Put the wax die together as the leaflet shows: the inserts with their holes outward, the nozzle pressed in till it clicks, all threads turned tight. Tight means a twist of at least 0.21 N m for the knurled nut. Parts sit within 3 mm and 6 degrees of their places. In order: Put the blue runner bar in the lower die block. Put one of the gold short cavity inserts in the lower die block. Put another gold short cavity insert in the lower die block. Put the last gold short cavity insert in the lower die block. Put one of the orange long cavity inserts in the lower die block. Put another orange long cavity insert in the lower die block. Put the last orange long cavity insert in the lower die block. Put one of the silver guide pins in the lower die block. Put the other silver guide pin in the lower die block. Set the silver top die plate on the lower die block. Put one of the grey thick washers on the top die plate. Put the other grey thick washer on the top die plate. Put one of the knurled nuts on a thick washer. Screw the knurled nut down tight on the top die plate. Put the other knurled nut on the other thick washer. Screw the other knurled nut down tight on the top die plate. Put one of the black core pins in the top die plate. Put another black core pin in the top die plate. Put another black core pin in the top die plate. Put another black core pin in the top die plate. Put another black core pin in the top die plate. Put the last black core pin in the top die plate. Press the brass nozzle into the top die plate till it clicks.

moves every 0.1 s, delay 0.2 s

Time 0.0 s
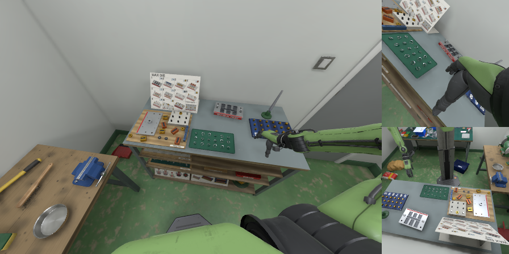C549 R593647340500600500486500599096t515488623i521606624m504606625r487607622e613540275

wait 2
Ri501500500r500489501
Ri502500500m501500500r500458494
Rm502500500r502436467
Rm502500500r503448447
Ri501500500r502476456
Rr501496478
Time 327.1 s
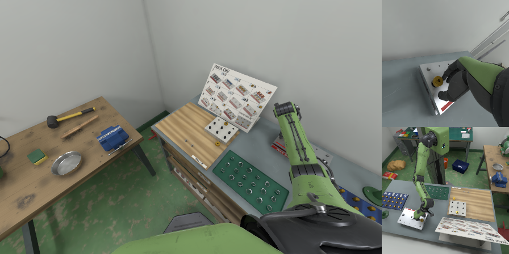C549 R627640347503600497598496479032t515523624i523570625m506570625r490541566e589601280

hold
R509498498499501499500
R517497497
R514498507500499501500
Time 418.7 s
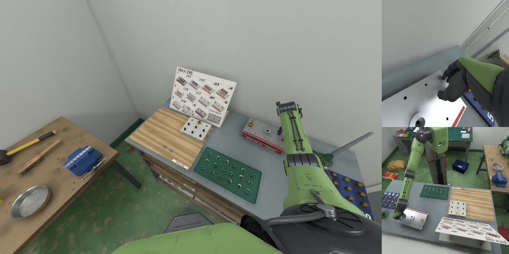C549 R630646357497600503599503485032t518525624i524570625m506573625r490540566e586599286

R492502467495506495500m499491498
R508501478496504496500m500493499
R525498492497502498500i498492499m500498500
R524498509500500501500i499498500m500501500
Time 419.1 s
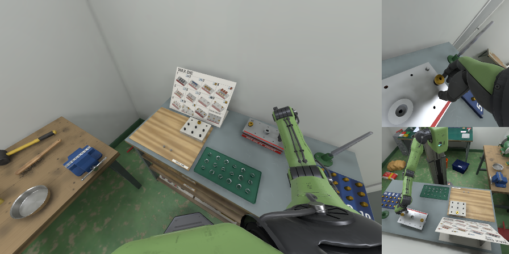C549 R629646345504600497597495478032t515524624i524572625m506570625r490540566e589602279

R512500521503497504500
R506501527504495505500i500501500m500501500
R506500527505495504500t508502501
R493500523504496503500t511508500
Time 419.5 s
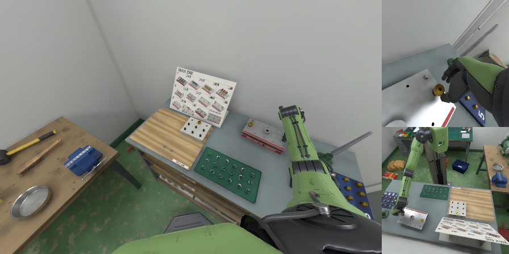C549 R636646352500600499598500481039t506516624i523570625m506570625r490540566e589598286

R477500515503497503500t508510500
R476500496500500500500t502503500
R486499476497504496500t499500500
R491501466495506495500t497499500
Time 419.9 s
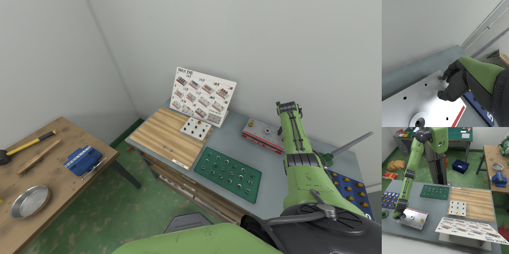C549 R630646357497600503599503485031t518525624i523570625m507572626r490540566e586599287

R491502466496506495500t498499500m498491498
R498501479497504497500m499493499
R508499494i499492499m500499500
R511499503i500498500
